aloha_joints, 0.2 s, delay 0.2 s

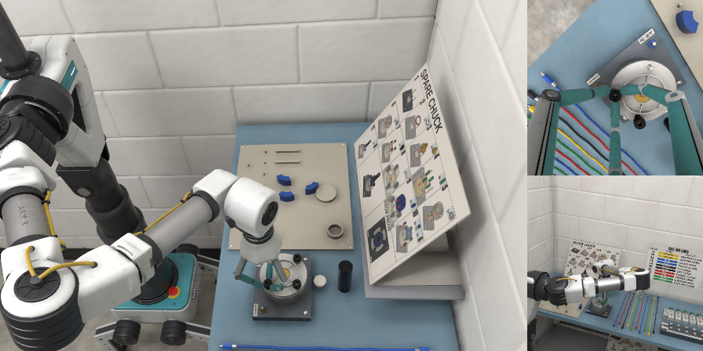R joints 107 64 -118 124 88 -75 37, 481 -304 86, 0 0 -100, 93 36 0, 18, tips 0 -15 199, 14 8 200, -13 8 200. Torso joints 412. Base. Camera 591 -821 1073, -10 64 -76, 99 5 -9
[1.867, 1.122, -2.063, 2.156, 1.542, -1.312, 0.641, 0.10, 0.000, -0.015, 0.199, 0.014, 0.008, 0.200, -0.013, 0.008, 0.200, 0.412, 0.000, 0.000, 0.000]

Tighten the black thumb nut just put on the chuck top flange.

[1.867, 1.122, -2.064, 2.159, 1.538, -1.311, 0.653, 0.00, 0.000, 0.005, 0.191, -0.012, -0.007, 0.188, 0.013, -0.007, 0.187, 0.412, 0.000, 0.000, 0.000]
